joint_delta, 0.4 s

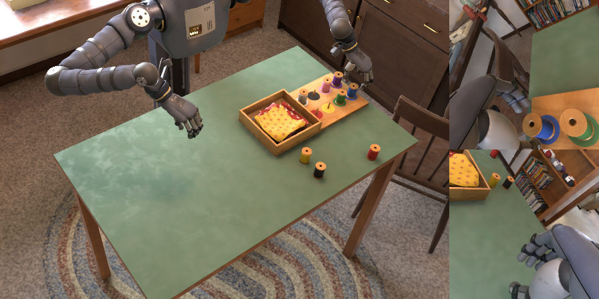R joints 46 74 -30 123 84 -69 8, 472 -275 173, 7 5 -100, 81 57 9, 29, tips 15 25 124, 21 69 125, 4 69 125, -13 70 121, -27 72 110. L joints 60 74 -60 110 50 -77 64, 537 416 84, 0 0 -100, -89 -46 0, 46, tips 14 -16 124, 24 -77 125, 6 -77 125, -10 -40 66, -22 -39 59. Torso joints 642. Base. Camera 1394 -838 1310, -52 40 -75, 57 82 4

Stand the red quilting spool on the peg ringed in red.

R500500500500500500500499t500500500i500501499l500500500 L506497504497505493493506t501503500i500497500m500497500r500500500l501500500 B500500500
